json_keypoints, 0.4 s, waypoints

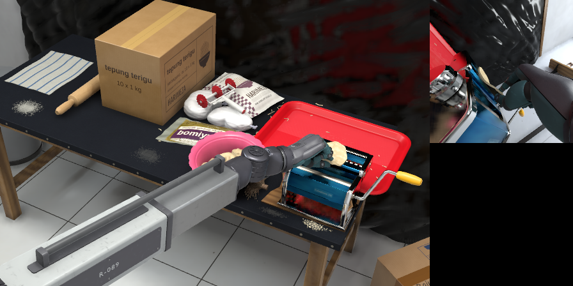R 845 368 701, 74 -13 -66, 65 39 65, 0, tips 17 43 122, 17 59 122, 6 33 71, -8 29 64, -17 31 56. Camera 210 -655 1632, 25 76 -60, 96 -29 2
{"arm": {"points": [755.7, 383.2, 780.5, 838.1, 363.8, 694.9, 851.1, 371.6, 707.9], "thumb": [16.6, 43.0, 122.3], "index": [16.6, 58.8, 121.7], "middle": [6.4, 33.1, 70.5], "ring": [-7.8, 28.9, 64.1], "little": [-16.8, 31.2, 56.1]}}

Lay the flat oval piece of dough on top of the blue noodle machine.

{"arm": {"points": [752.2, 379.6, 780.2, 835.4, 360.8, 695.2, 848.2, 368.8, 708.3], "thumb": [17.0, 54.7, 116.8], "index": [18.4, 47.9, 118.7], "middle": [6.5, 32.8, 69.8], "ring": [-8.1, 29.2, 63.0], "little": [-16.8, 31.5, 56.9]}}
